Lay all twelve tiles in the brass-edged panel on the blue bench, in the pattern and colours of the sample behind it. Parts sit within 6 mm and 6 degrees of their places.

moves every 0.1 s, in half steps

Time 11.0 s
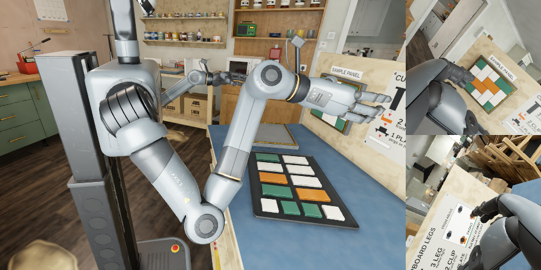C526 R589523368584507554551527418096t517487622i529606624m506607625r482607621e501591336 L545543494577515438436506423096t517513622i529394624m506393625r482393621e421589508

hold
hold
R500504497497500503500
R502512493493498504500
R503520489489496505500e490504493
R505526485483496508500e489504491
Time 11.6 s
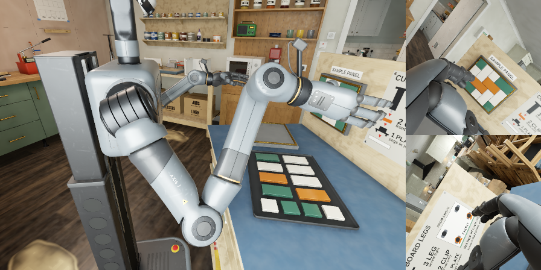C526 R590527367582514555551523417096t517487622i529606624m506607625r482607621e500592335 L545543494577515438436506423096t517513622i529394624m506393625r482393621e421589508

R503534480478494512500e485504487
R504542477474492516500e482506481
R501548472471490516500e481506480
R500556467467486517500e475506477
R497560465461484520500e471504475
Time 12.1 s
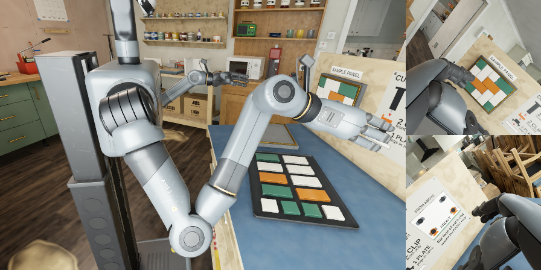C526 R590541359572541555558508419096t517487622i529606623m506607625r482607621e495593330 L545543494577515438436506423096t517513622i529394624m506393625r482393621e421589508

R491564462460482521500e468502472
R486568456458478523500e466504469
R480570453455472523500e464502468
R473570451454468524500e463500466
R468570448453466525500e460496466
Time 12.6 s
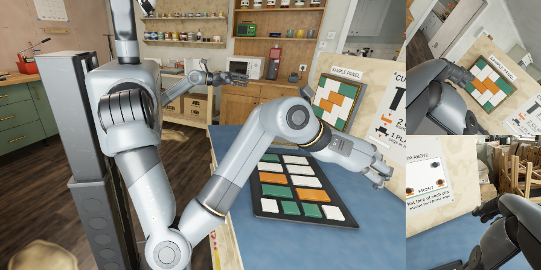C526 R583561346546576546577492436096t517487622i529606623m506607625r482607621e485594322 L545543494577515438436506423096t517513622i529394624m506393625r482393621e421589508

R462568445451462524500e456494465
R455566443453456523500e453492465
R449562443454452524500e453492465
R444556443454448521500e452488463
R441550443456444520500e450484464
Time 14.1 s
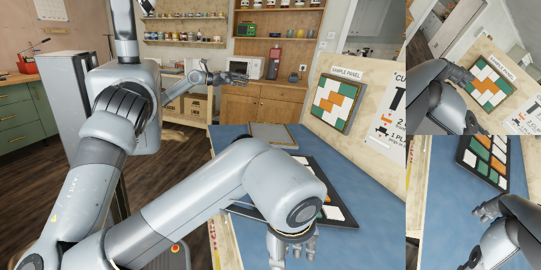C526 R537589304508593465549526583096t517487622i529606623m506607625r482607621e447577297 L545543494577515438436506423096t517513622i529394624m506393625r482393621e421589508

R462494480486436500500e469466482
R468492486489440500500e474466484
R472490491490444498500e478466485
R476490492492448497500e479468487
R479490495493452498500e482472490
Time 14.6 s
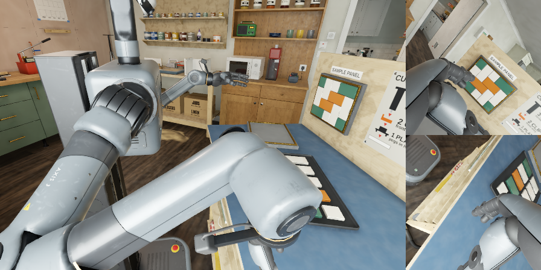C526 R530586301528590466505534594096t517487622i529606623m506607625r482607621e439568293 L545543494577515438436506423096t517513622i529394624m506393625r482393621e421589508

R482490498494454497500e486474491
R484490501497460497500e486476491
R486492502497466497500e489480494
R489492502497472497500e490482495
R493494504500476497500e493484496
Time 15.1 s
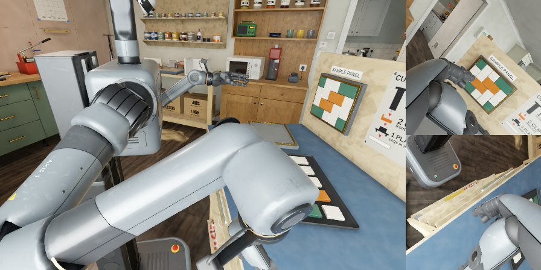C526 R526583302542588477470537588096t517487622i529606623m506607625r482607621e435562291 L545543494577515438436506423096t517513622i529394624m506393625r482393621e421589508

R494494503501482499500e496488496
R496496501500488500500
hold
hold
hold
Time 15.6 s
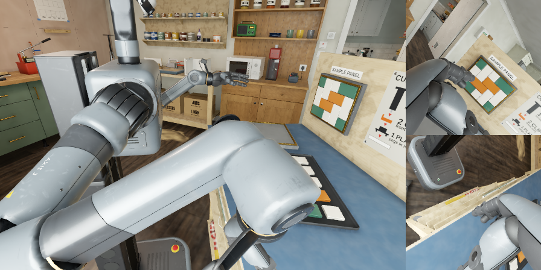C526 R525583302544588480464537585096t517487622i529606623m506607625r482607621e435560291 L545543494577515438436506423096t517513622i529394624m506393625r482393621e421589508

B496500505
B488500515
B477499530
R493496501 L490496501 B466499544
R491496503 B457498554
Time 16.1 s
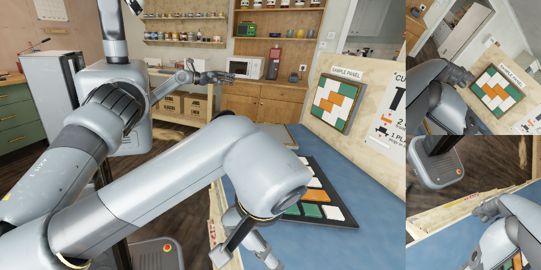C526 R524583310545588485455537582096t517487622i529606623m506607625r482607621e435560290 L525543502582515445444505417096t517513622i529394624m506393625r482393621e404589505

L490496501 B450497562
R499500499 L494498500 B445496570
B443496572
R501500499500498500500 B441496572
B442496571
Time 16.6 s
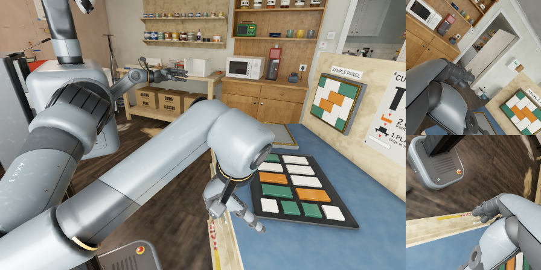C526 R517583330548588498435537566096t517487622i529606623m506607625r482607621e438560286 L466543515594515469468506405096t517513622i529394623m506393625r482393621e350589486

B444496568
B450497561
B457498552
B466498541
L507502502 B476499530
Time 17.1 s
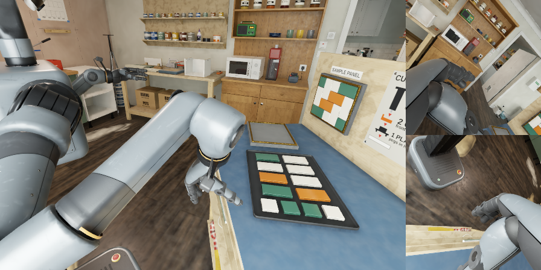C526 R508583342547588508423537551096t517487622i529606623m506607625r482607621e440560283 L419542513598515490489506401096t517513622i529394623m506393625r482393621e310589459

R504502502 L508502503 B486499515
R503502500500502500500 L510502502 B498499506
B509499512
R506502503500500500500 B518500527
R505502506 L503504509 B526501546
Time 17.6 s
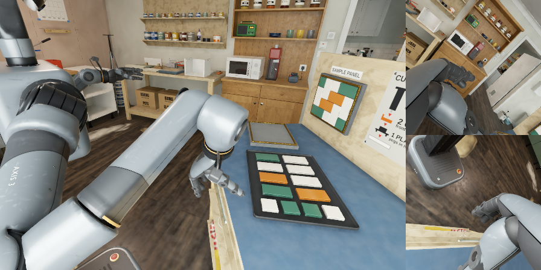C526 R513583352547587511420537547096t517487622i529606623m506607625r482607621e444560287 L415542517599515495494506400096t517513622i529394624m506393625r482393621e307589456

R501500507 L498504507 B534501559
B541502567
R501500504 L498502504 B545503573
B547504578
R501500504 B547504576
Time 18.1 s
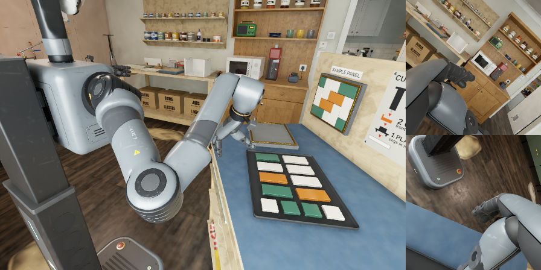C526 R529583400543588521411537528096t517487622i529606623m506607625r482607621e479560324 L396543539597515518517506402096t517513622i529394623m506393625r482393621e305589453

B546504572
B543503566
B537503556
L500498497 B530502544
R497498494 B521501531
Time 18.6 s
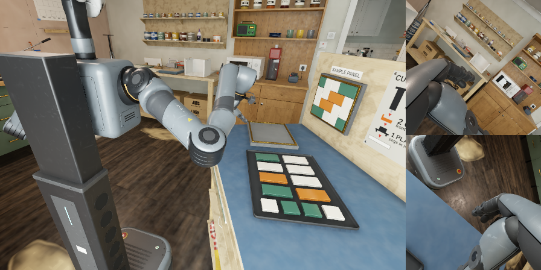C526 R534583456537588530407537505096t517487622i529606623m506607625r482607621e504560367 L372543558590515541541505409096t517513622i529394623m506393625r482393621e304589451

R497498491 L500496494 B512501516
R499498490 L502496493 B506501502
B511501485
B523500468
R504504504 L505504509 B536499452
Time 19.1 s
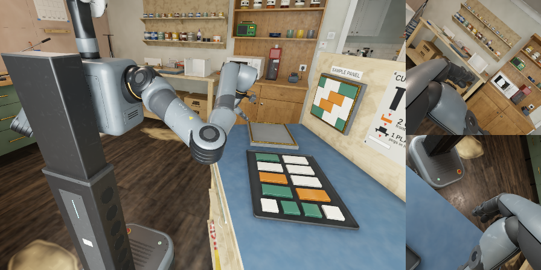C526 R538582456539587530408538509096t517487622i529606623m506607625r482607621e506560373 L379542565591515538537506407096t517513622i529394623m506393625r482393621e306589460

B546498439
L508504512 B552497433
B556497428
B555497429
R502500496 B551497434
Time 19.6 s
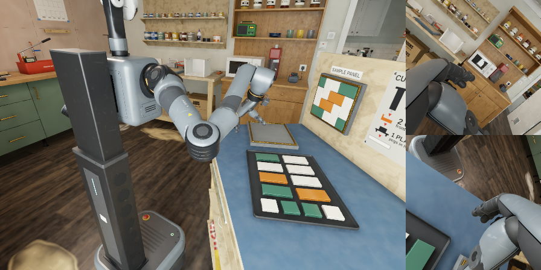C526 R555583449544588519413537531096t517487622i529606623m506607625r482607621e502560374 L428543593598515514513506401096t517513622i529394623m506393625r482393621e330589507

B545497441
B535498455
R497498497 B523499471
B510499489
R493496498 L489496494
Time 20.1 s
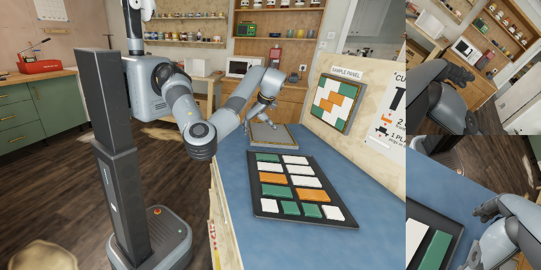C526 R562583442546588513417537542096t517487622i529606623m506607625r482607621e499560375 L455543602599515502501505400096t517513622i529394623m506393625r482393621e349589533

hold
hold
hold
R504502502
hold
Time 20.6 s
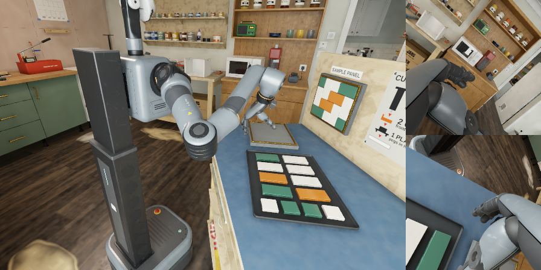C526 R562583443546588514417537541096t517487622i529606623m506607625r482607621e500560375 L453543602599515502501506400096t517513622i529394623m506393625r482393621e349589532

hold
B500500500
R507500496500504500500
R530498483504516499500
R556496461509530497500
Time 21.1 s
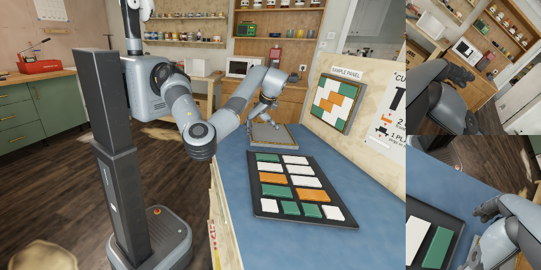C526 R566582440548587511421537549096t517487622i529606623m506607625r482607621e500561376 L453543602599515502501506400096t517513622i529394623m506393625r482393621e349589532

R581496435511546498500e496502498
R598498408514558498500e494500497
R604500383516568496500e492504500
R601506359517574498500e490508501
R586512346517574498500e489508500
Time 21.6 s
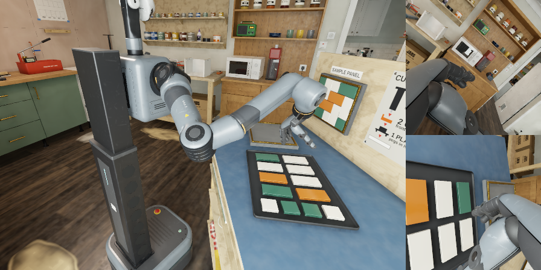C526 R589583413551586496458529586096t517487622i529606623m506607625r482607621e499562376 L453543601599515502501506400096t517513622i529394623m506393625r482393621e349589532

R567518344514570498500e490508498
R547520354511562498500e490506498
R528520381510550499500
R514518416506536500500
R506510453501520499500
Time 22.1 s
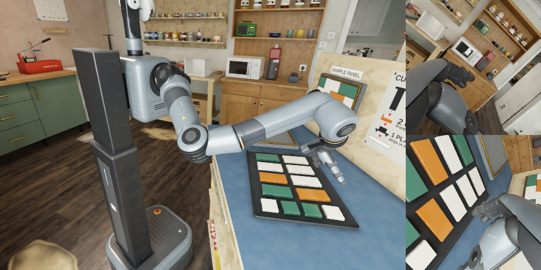C526 R600588377545587479509519598096t517487622i529606623m506607625r482607621e497563376 L453543601599515502501506400096t517513622i529394623m506393625r482393621e349589532

R501502483
hold
hold
hold
hold
Rr500497501
